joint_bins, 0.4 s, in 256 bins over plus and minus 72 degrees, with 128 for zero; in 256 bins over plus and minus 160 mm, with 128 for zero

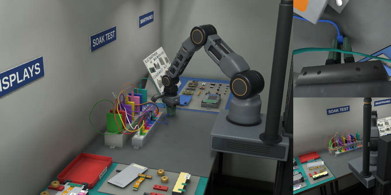R joints 30 48 99 -5 33 -75, 459 -240 18, -3 -3 -100, 76 -65 0, 10. Torso joints 576. Base. Camera -23 1650 802, 29 -89 -34, -95 -31 0

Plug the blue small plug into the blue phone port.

131 121 138 127 123 101 0 128 128 128 128
